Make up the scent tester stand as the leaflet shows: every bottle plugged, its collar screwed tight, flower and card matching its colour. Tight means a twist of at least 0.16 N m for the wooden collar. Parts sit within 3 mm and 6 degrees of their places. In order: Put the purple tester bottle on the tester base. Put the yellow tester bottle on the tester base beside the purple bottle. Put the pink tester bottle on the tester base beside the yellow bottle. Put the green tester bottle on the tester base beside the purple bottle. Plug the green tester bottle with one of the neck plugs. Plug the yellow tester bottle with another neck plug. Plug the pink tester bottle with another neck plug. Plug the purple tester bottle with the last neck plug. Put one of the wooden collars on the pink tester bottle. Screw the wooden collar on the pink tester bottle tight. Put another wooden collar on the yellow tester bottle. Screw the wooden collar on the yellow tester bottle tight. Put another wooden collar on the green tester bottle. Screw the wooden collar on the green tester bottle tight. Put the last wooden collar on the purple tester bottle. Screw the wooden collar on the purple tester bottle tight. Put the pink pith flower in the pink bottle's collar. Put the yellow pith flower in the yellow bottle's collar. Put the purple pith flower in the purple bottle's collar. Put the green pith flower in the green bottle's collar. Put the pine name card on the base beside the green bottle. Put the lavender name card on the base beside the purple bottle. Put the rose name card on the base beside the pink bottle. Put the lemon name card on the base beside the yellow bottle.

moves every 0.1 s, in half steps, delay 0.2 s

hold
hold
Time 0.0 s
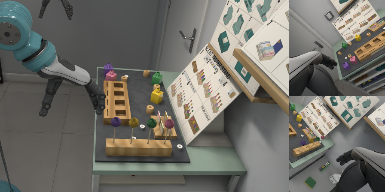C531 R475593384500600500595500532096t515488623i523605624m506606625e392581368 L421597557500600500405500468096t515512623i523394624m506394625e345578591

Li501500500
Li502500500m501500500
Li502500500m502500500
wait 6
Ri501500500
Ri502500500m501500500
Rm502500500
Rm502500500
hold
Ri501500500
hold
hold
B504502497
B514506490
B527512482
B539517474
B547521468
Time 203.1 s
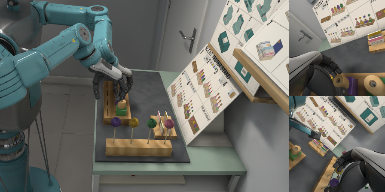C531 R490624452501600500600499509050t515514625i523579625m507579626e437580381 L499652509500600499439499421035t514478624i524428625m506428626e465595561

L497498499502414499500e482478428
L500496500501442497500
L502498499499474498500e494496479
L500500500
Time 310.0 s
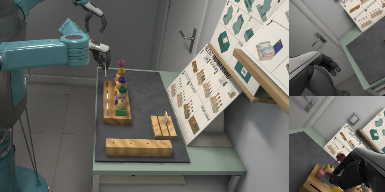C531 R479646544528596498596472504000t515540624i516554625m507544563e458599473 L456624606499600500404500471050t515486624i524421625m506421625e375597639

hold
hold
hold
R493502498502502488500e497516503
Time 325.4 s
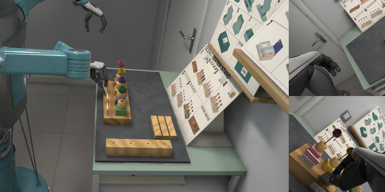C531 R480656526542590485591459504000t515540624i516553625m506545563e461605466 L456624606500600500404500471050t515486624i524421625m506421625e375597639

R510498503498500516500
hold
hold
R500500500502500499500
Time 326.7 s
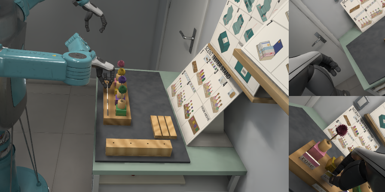C531 R483658526518598489598482504000t515540624i516553625m506545563e462607459 L456624606499600500404500471050t515486624i524421625m506421625e375597639

hold
hold
hold
hold
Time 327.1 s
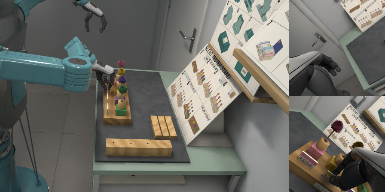C531 R484659525517599499599483502000t515540624i516553625m506545563e463608453 L456624606500600500404500471050t515486624i524421625m506421625e375597639

hold
Rt501505499i501496499
Rt500502500i500499500
R500502500t500499500i500501500
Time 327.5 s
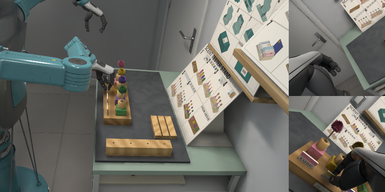C531 R484659525517599499599483502000t515540624i516553625m506545563e463608453 L456624606499600500404500471050t515486624i524421625m506421625e375597639

hold
Rt500498499i500502499
Rt500497500
Rt500496500i499504500
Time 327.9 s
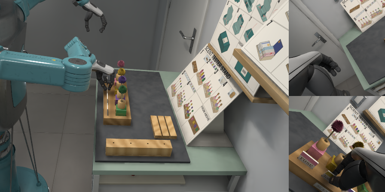C531 R484659525517599499599483502000t515538624i516555625m506545563e463608453 L456624606499600500404500471050t515486624i524421625m506421625e375597639

Rm500500502
Ri499503501m500499505
Rt500498501i499502501m500497506
Ri500502500m500499506
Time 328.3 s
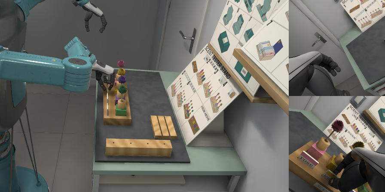C531 R484659525517599499599483502001t515535624i516558625m506545563e463608453 L456624606499600500404500471050t515486624i524421625m506421625e375597639

Ri500501500m500501504
R500496500m500501504
R500482500
R496464500m500500502
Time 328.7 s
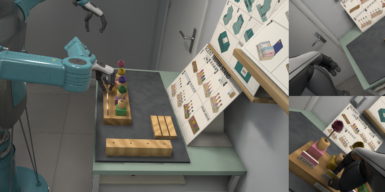C531 R484659525517599499599483502004t515533625i516561625m506543570e463608453 L456624606499600500404500471050t515486624i524421625m506421625e375597639

R483442494m500500502
R468426489501498502500e502456495
R459420478500496504500e502426482
R458420465499496509500e497402467
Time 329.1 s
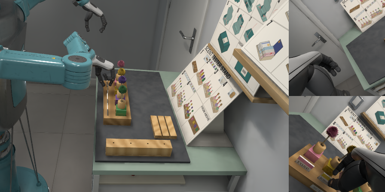C531 R482652524517599499599483502004t515533625i516561626m506543573e464605452 L456624606499600500404499471050t515486624i524421625m506421625e375597639

R457426450500496511500e490400454
R457436440499494513500e486412437
R461446434498492516500e482430428
R466456436498492516500e481456426
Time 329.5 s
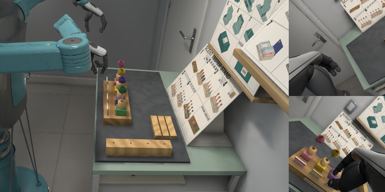C531 R473635518512599500599488505004t515533625i516561626m506543574e463587446 L456624606499600500404499471050t515486624i524421625m506421625e375597639

R475468448499494513500e486480439
R483480464500496511500e490492454
R493490481
hold
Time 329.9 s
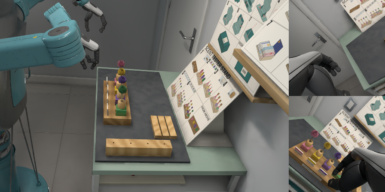C531 R465625505503600500599497511004t515533625i516561626m506543574e459577431 L456624606499600500404499471050t515486624i524421625m506421625e375597639

R500500500498500501500
hold
hold
hold
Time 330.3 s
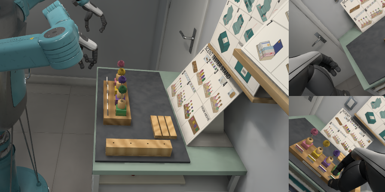C531 R464624502500600500599500512004t515533625i516561626m506543574e458576429 L456624606500600500404500471050t515486624i524421625m506421625e375597639

hold
hold
hold
hold
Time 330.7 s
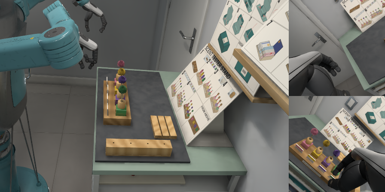C531 R464624502500600500599500512004t515533625i516561626m506543574e459576429 L456624606499600500404500471050t515486624i524421625m506421625e375597639

hold
hold
hold
hold
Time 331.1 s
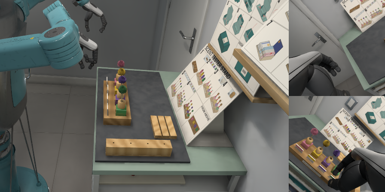C531 R464624502500600500599500512004t515533625i516561626m506543574e459576429 L456624606499600500404500471050t515486624i524421625m506421625e375597639

done
